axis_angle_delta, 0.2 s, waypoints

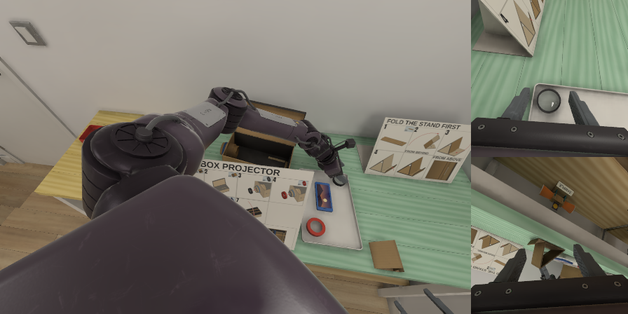R 510 -234 795, 44 72 -54, -88 24 -40, 76. L 675 148 829, 53 -47 -71, -67 -74 0, 63. Base. Head 54 54. Camera 98 59 1499, 34 48 -81, 81 -59 0

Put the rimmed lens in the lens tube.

right position: 0.0 0.0 0.0
left position: 0.3 -0.5 -2.5; rotation: 0.10 -0.69 0.72 0.1
base: 0.0 0.0 0.0
head: -0.1 0.0
